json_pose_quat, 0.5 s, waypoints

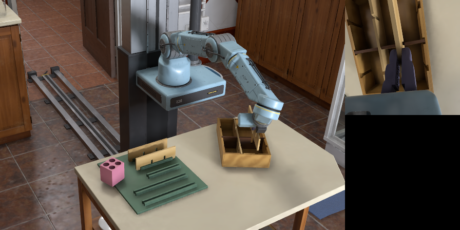R 653 -19 115, -54 31 -78, 52 85 -1, 5. Base. Camera 1752 -1091 1029, -73 47 -50, 53 85 3
{"arm": {"position": [0.653, -0.019, 0.115], "rotation": [0.318, -0.256, -0.909, -0.084], "gripper": 0.005}, "base": [0.000, 0.000, 0.000]}

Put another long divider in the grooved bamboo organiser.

{"arm": {"position": [0.651, -0.022, 0.105], "gripper": 0.000}}
